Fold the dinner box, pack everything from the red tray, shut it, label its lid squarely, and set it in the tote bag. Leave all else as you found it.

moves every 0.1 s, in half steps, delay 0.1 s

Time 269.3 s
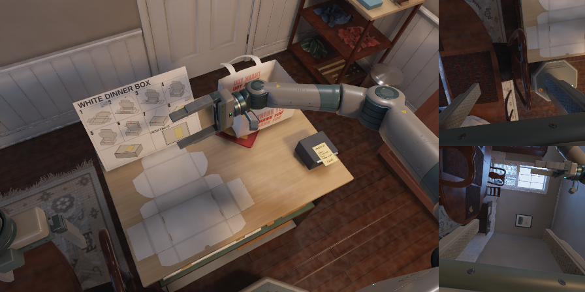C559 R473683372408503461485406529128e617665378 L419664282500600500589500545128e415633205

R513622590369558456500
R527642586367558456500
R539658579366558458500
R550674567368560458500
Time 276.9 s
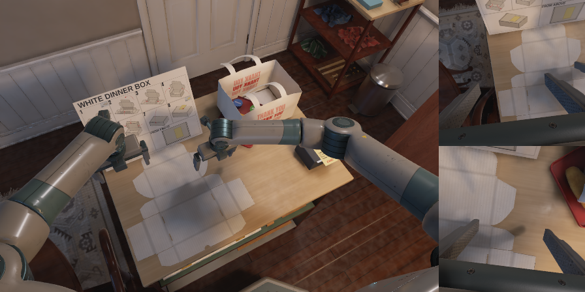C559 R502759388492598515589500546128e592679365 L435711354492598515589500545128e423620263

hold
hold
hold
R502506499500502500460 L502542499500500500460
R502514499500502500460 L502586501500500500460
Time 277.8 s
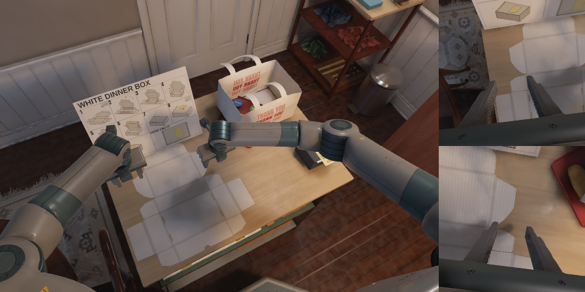C559 R502763388493599515589499545044e590681364 L435735354493599515589500545048e424632267

R502522499500500500460 L502632499502500501460
R502520501500500500485 L502630499501500502480
R502522501 L502632499
R502526501 L502630501e532588534
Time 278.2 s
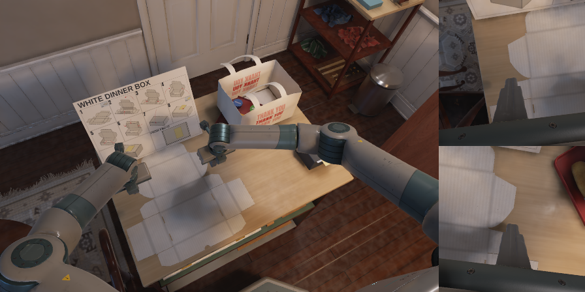C559 R502767388493599515589499545000e589683362 L435758354492599515589500545000e428646272

R502542499 L502616501e534578534
R502558499 L502596501
R504552499 L502562499
R502536499 L501538496
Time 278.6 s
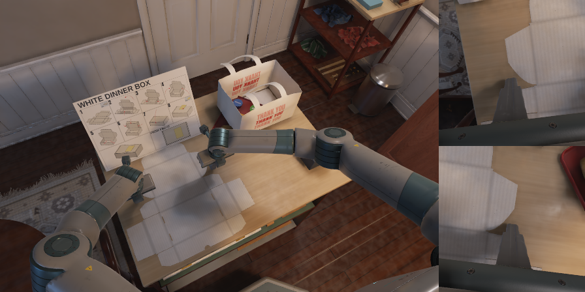C559 R502776388493599515589499545000e587686359 L435776354492599515589500545000e432657276

R503520497 L502520499
R502514499 L504512499500500500500
R502514499 L504514499
hold
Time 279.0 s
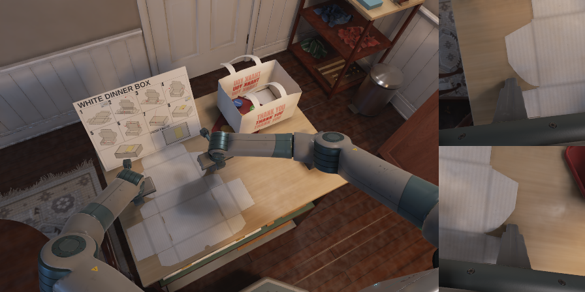C559 R502777388493598516589500545000e586687358 L435777354492598516589500545000e433659277

hold
hold
R506508491 L506508493
R510502484 L510502486
R517502469 L516502473
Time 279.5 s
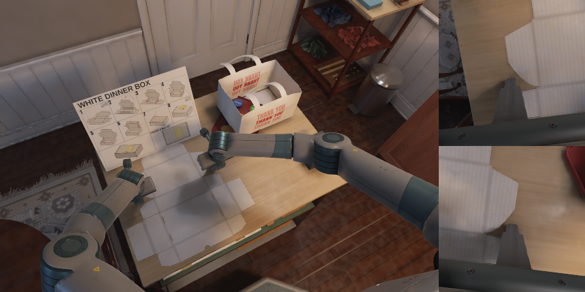C559 R502777388493598516589500545000e587687358 L435777354492598515589500545000e433659276

R526502451 L523502461
R533502438498500499500 L528502450
R537502433 L532502444
R534502435 L529502448e490496483
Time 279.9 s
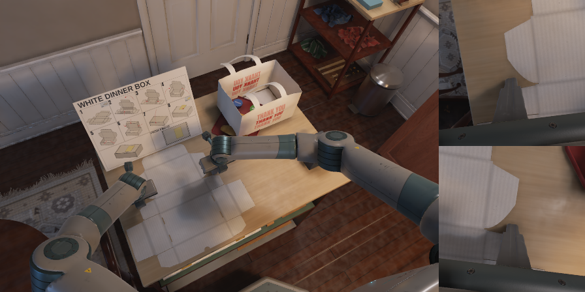C559 R505777382492598516589500545000e594690360 L437777350491598516589500545000e430657272

R530502444 L526502451e491494487
R521502460 L525502455
L522502456
L517502467
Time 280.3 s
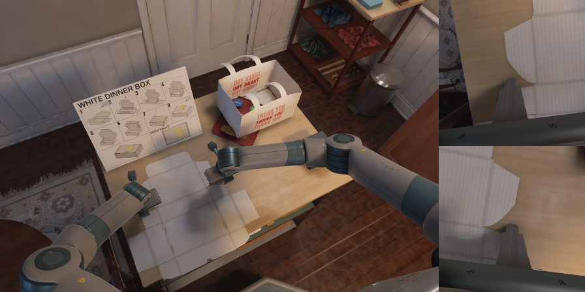C559 R509777374492598517589500545000e598692360 L441777342492598516589500545000e428655269

L512502478
hold
hold
hold
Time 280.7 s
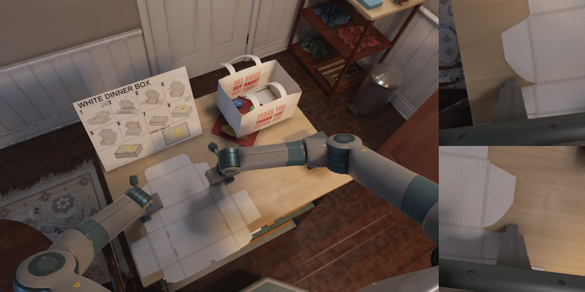C559 R509777374492598516589500545000e598692360 L442777340492598516589500545000e427655267

hold
R504490501482516512500 L527472478502500501500
R503478505466534526500 L550448460506500502540
R503468513454548539500e574514511 L584436440509500505540
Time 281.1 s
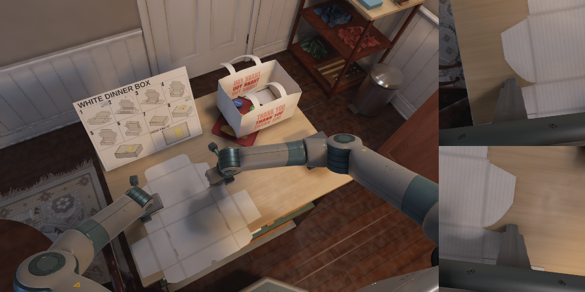C559 R509777374488599509592508538000e601693360 L445775337492598517589500545015e425654264

R504464518451552543500 L609450426509500505540
R506470524449552542500 L629474421509500505540e496520478
R504474530449552542500 L635492420509498505540e506540493
R504478532449552542500 L639502421509500505519e516554509
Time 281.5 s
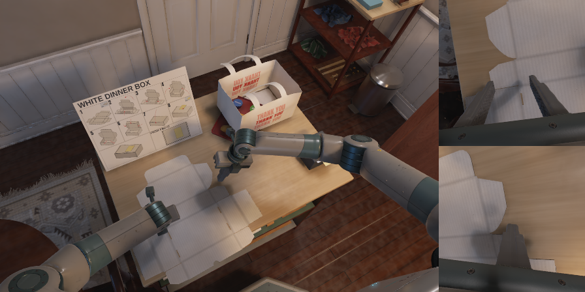C559 R510772377467594490594534507000e615697361 L462768326489597522589500545094e423655259

R504480532451554543500 L639504421509500505500e524566517
R506478533451554543500 L639504421509500505500e535578524
R508480533451554543500 L639508421509500505500e546588531
R506480533451552543500 L628528423507500504500e554598531
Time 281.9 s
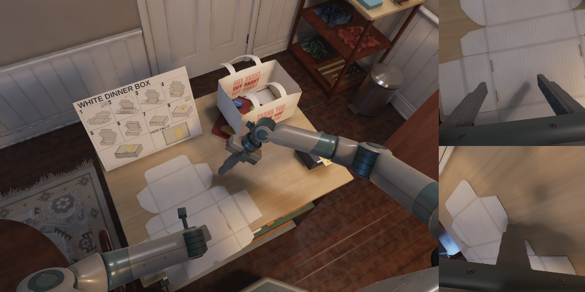C559 R510769382441578479579551466000e626704356 L485769313486595527589500546100e428668262

R504486530449552542500 L610550430506500502500e560602524
R500492525445548537500 L573554451504500501500e546580512
R495500519438542531500 L536544473e528548503
R490506514433534527500 L511528490
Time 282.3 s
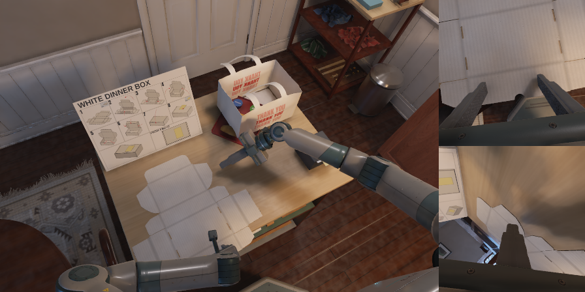C559 R510767388418552478549546426000e629712349 L503777302484594530589500546100e437682265

R488514507429530524500 L501522496
R486518505425528523500
R480516499428524520500 L501508498
R449512476450518516500
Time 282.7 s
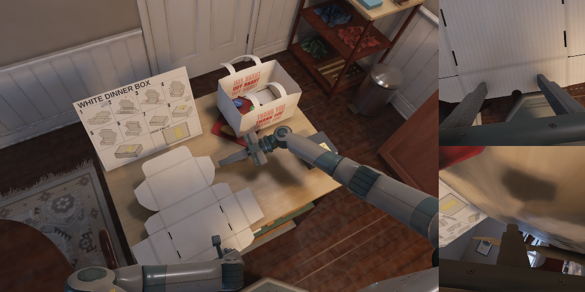C559 R508770390408530475530515406000e617715344 L503780302484594531589500546100e437684265

R413504448
R383500425493504502500
R382498423 L501500498
R416498444 L501494498
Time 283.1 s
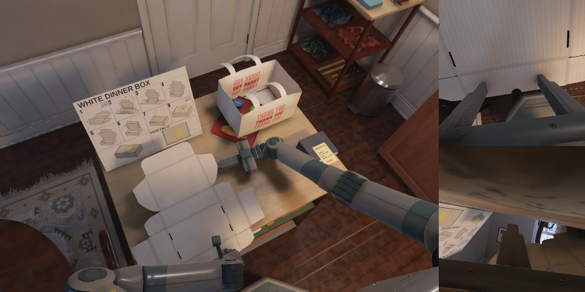C559 R491771380406524476526505404000e606717338 L503780302485594531589500546100e437684265

L498482501503500503510
L488454520522500512500
L480428542546500523500e505512495
L466424574562500531500e513522497
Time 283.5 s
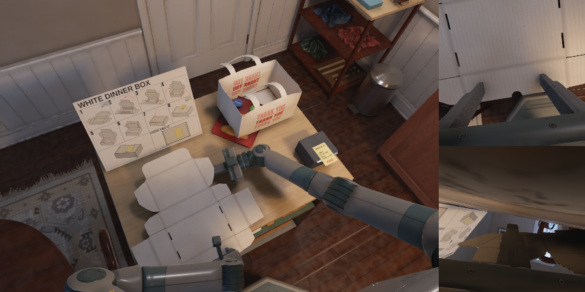C559 R486771376406524476526505404000e603717337 L501774305479589540589500545110e437684264

R503496497 L455442598569500535500e520538489
L444484615569500535500e527554478
L445520612562500531500e534560482
L460550580544500522500e536556489
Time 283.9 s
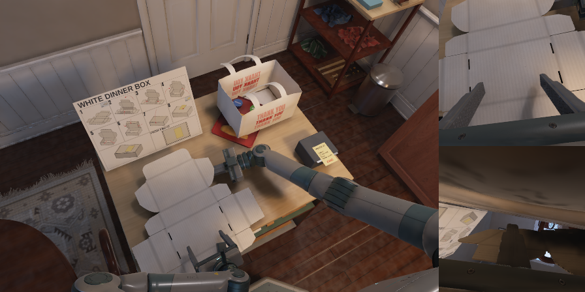C559 R486771376406524476526505404000e603717337 L492769322464563569589500546110e441692262

L478558542e532542496
L495546511
hold
hold
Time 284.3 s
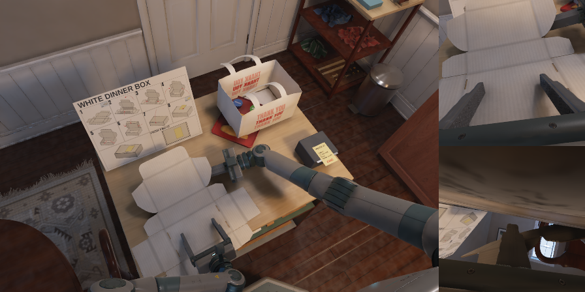C559 R486771376406524476526505404000e602717337 L490775328461552576589500546110e445697261

hold
hold
R493476488526478497500
R488454474551456495500e495462550
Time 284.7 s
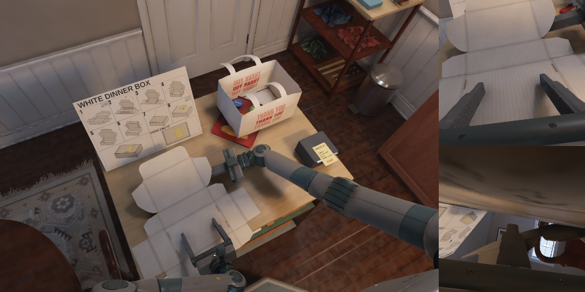C559 R486771376406524476526505404000e602717337 L490775328461551577589500546110e446697261

R496432460570444494500
R514430448572444494500
R534436435569446496500
R543442425566446499500
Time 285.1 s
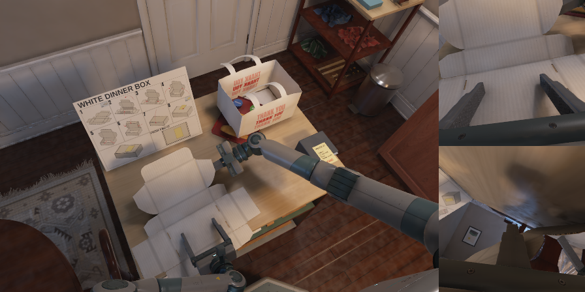C559 R487759368418542460556542429000e609712346 L490775328461551577589500546110e445698261

R549460416566448499500
R553478411568452502500
R550500414567454504500
R546514421567452506500
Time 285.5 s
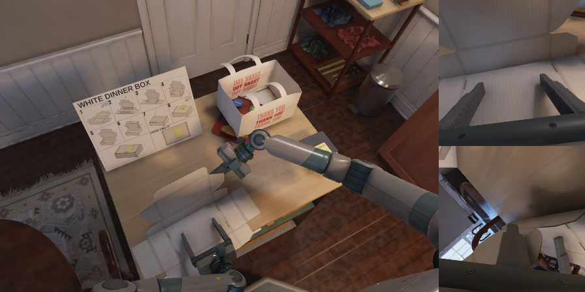C559 R496755354430558459571563469000e621710350 L490775328460551577589500546110e445698261

R539524434565450505500
R532532442564448503500e514484516
R528534451560446500500
R524534459556448499500
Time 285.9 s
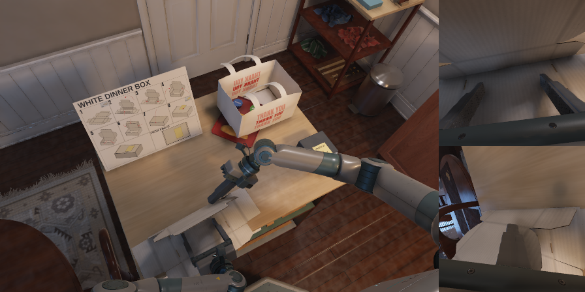C559 R501758344439570464572569511000e625708352 L490775328461551577589500546110e445697261

R519528468538462498500
R513522475519480499500
R509514484
R503504495500498500500
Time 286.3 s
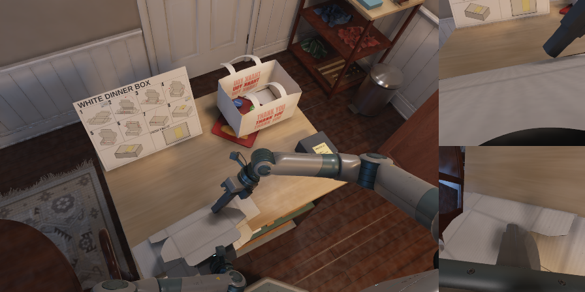C559 R504763339446578468567563540000e625707353 L490775328461551577589500546110e446697261

R493486512
R480466534
R465456559
R453458576497500503500
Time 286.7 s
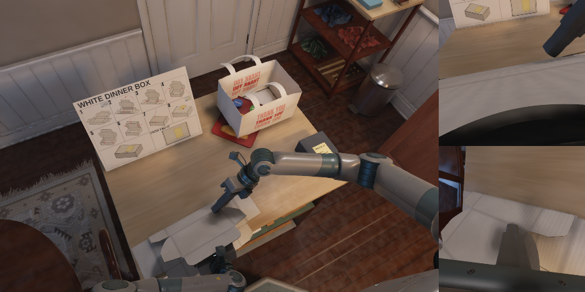C559 R502759344446578468567563540000e622705355 L490775328461551577589500546110e445697261

R445482591489500518500
R448500600481500532500 L503514490493500496480
R501510598484502529500 L517492467487498494500
R560504586494502515500 L535468439482496491500
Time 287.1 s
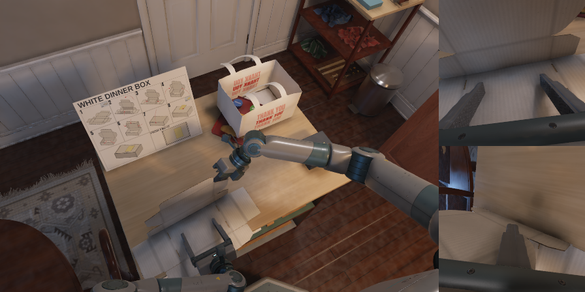C559 R494758359437568461558574534000e615704355 L490775327461552576589500546090e445698261

R608500575502502501500 L553462409478494488500e495518457
R627494559505500495500 L565468389480494488500e505530452
R624500517506500493500 L571486374480494488500e519550437
R605510470506500491500 L567498375482494491500e526558433
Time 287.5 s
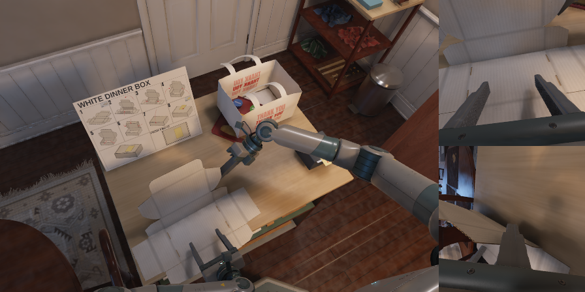C559 R510758370437568462559573535000e631702358 L499770313462562568587500549090e446702253

R564526422505500491500 L560522384484494491500e534566418
R518534395505500491500 L551540402487496494500e537562417
R470544388505500491500 L534538435
R437548394505500491500e444530477 L518524465
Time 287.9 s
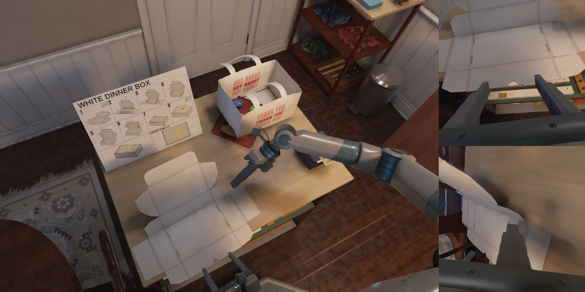C559 R519763356441573465563568537000e640705354 L510775293463571561586500551090e452712240

R417552399505500491500e419532476
R417550409504500493500 L501502498
R441534434
R470518465
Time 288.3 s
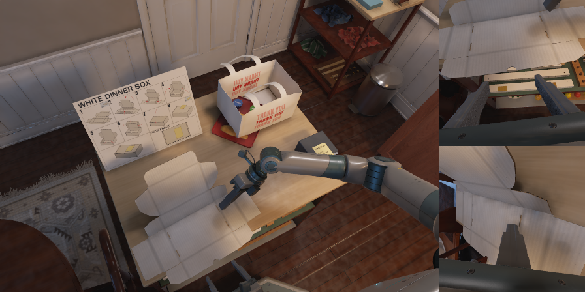C559 R507771342444576467566565539000e627711349 L510776292464571561586500551090e453713239

hold
hold
hold
R502510499 L486528523
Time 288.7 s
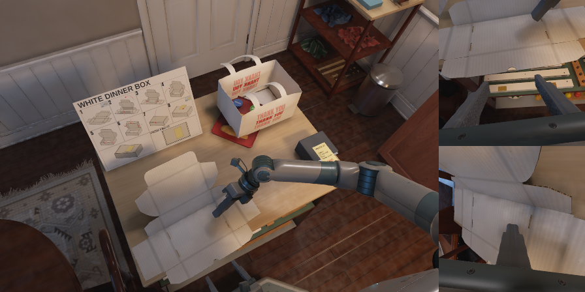C559 R505772339445577467566564539000e626711349 L510776292464571561586500551090e452713239

R504522499 L474550545
R505530497 L471534548e485482519
R502526499 L481494532e483480518
R502516499 L489460518e479478517
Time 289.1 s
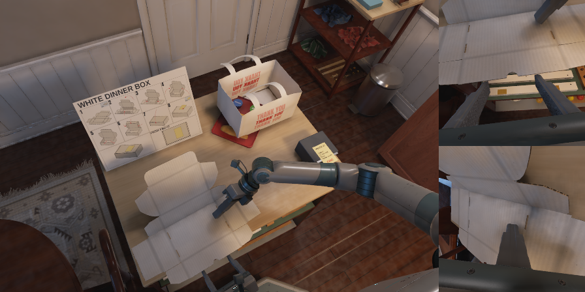C559 R505776339444576467566565539000e626712348 L506780299464571561586500551090e451711241

R503512497 L491448516e479478515
L487446524
L483448531
L478452537
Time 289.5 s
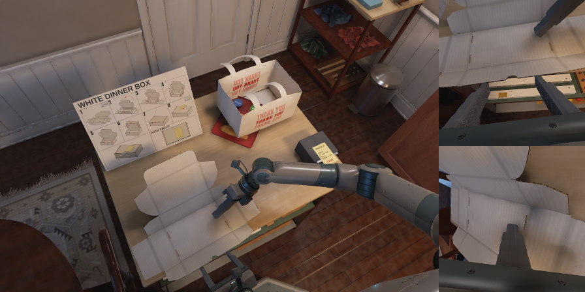C559 R505776339444576467565565539000e626713347 L504772301464571560586500551090e448707243

L474456543
L470464550e477466525
L468474556e478466527
L467490560e481468526
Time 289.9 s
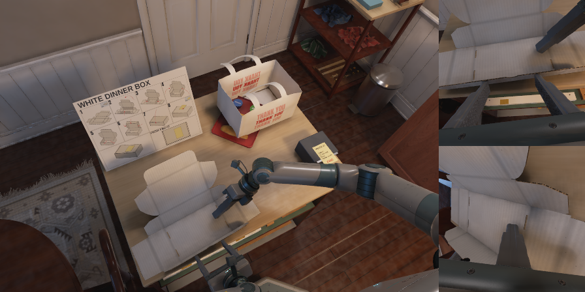C559 R505776339444576467565565539000e626713347 L499766309464571561586500551090e444702247

L465506559e484474521
L470518550e490482516
L475524541
L482526528
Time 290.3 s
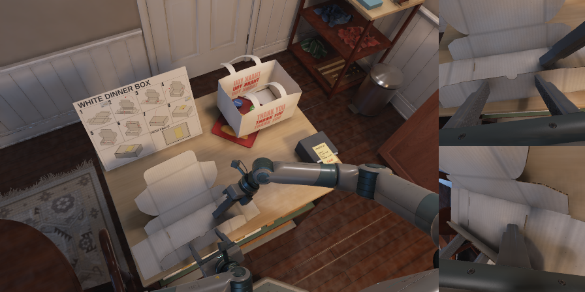C559 R505776339444576467565565539000e626713347 L494769318464571561586500551090e442699250

L488526522
L492522514
L491524512
L492522512500498500500
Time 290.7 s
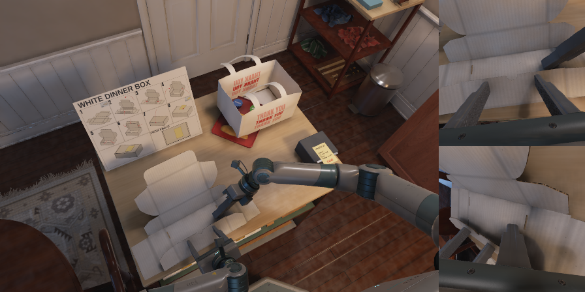C559 R505776339444576468565565539000e625712347 L493771320464571561586500551089e442699250

L493520511
hold
L494514507
L499500498
